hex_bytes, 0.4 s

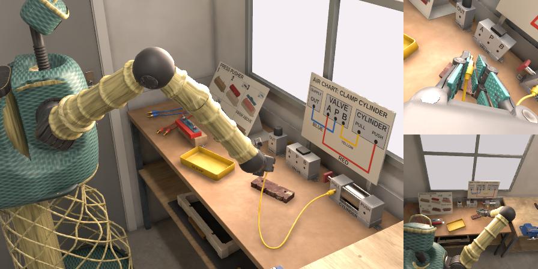R 209 974 1468, 36 57 74, 90 1 -44, 15. Camera 1109, -2 49 87, 100 5 0

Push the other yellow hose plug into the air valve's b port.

83483490D64A81C918FEF
